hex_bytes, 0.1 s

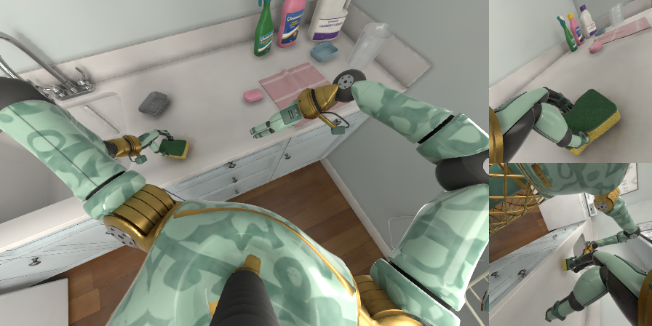R 69 382 265, -24 90 37, -90 -6 -43, 76, tips 13 -5 104, 18 84 105, 3 84 105. L -286 537 295, 32 95 3, -19 10 -98, 46, tips 14 -10 105, 18 -69 105, 4 -69 105. Camera 563, 0 92 39, 100 0 0

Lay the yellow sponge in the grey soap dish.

8008008008008008000BD8008008008008008008008008007E779B7F7800800800A58800800800800800800800800800
